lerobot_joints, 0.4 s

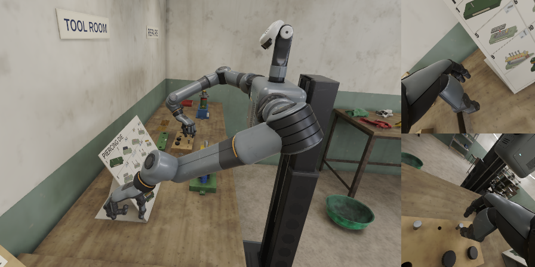R joints 69 76 -86 97 128 -90 -125, 431 -309 84, -8 4 -100, -88 46 9, 14, tips 17 25 123, 25 68 125, 6 43 75, -13 41 66. L joints 30 105 -62 120 47 -28 62, 520 420 113, 0 0 -100, -100 -4 0, 65, tips 17 -6 123, 27 -87 125, 6 -87 125, -13 -40 66. Torso joints 686. Base. Camera 272 976 633, 6 -92 -38, -99 -9 6
{"right_j1.pos": 69.4, "right_j2.pos": 75.6, "right_j3.pos": -86.2, "right_j4.pos": 96.7, "right_j5.pos": 128.4, "right_j6.pos": -90.1, "right_j7.pos": -125.3, "right_grip.pos": 15, "right_thumb_x.pos": 17.0, "right_thumb_y.pos": 25.0, "right_thumb_z.pos": 123.3, "right_index_x.pos": 25.4, "right_index_y.pos": 68.1, "right_index_z.pos": 124.9, "right_middle_x.pos": 5.6, "right_middle_y.pos": 43.4, "right_middle_z.pos": 75.1, "right_ring_x.pos": -13.1, "right_ring_y.pos": 40.6, "right_ring_z.pos": 66.5, "left_j1.pos": 30.4, "left_j2.pos": 104.6, "left_j3.pos": -62.2, "left_j4.pos": 120.0, "left_j5.pos": 46.7, "left_j6.pos": -27.7, "left_j7.pos": 62.0, "left_grip.pos": 68, "left_thumb_x.pos": 17.0, "left_thumb_y.pos": -5.8, "left_thumb_z.pos": 123.4, "left_index_x.pos": 27.3, "left_index_y.pos": -87.4, "left_index_z.pos": 124.8, "left_middle_x.pos": 5.6, "left_middle_y.pos": -87.3, "left_middle_z.pos": 124.8, "left_ring_x.pos": -13.1, "left_ring_y.pos": -40.2, "left_ring_z.pos": 66.4, "t1.pos": 686.0, "forward.pos": 0.0, "left.pos": 0.0, "turn_left.pos": 0.0}

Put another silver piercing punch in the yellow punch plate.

{"right_j1.pos": 68.6, "right_j2.pos": 74.7, "right_j3.pos": -86.4, "right_j4.pos": 96.2, "right_j5.pos": 127.8, "right_j6.pos": -89.3, "right_j7.pos": -125.6, "right_grip.pos": 15, "right_thumb_x.pos": 17.1, "right_thumb_y.pos": 24.9, "right_thumb_z.pos": 123.3, "right_index_x.pos": 25.1, "right_index_y.pos": 68.2, "right_index_z.pos": 124.9, "right_middle_x.pos": 5.6, "right_middle_y.pos": 43.4, "right_middle_z.pos": 74.4, "right_ring_x.pos": -13.4, "right_ring_y.pos": 40.7, "right_ring_z.pos": 66.0, "left_j1.pos": 30.4, "left_j2.pos": 104.6, "left_j3.pos": -62.2, "left_j4.pos": 120.0, "left_j5.pos": 46.7, "left_j6.pos": -27.7, "left_j7.pos": 62.0, "left_grip.pos": 68, "left_thumb_x.pos": 16.9, "left_thumb_y.pos": -5.9, "left_thumb_z.pos": 123.5, "left_index_x.pos": 27.4, "left_index_y.pos": -87.2, "left_index_z.pos": 124.8, "left_middle_x.pos": 5.6, "left_middle_y.pos": -88.1, "left_middle_z.pos": 124.1, "left_ring_x.pos": -13.3, "left_ring_y.pos": -40.2, "left_ring_z.pos": 66.5, "t1.pos": 686.0, "forward.pos": 0.0, "left.pos": 0.0, "turn_left.pos": 0.0}
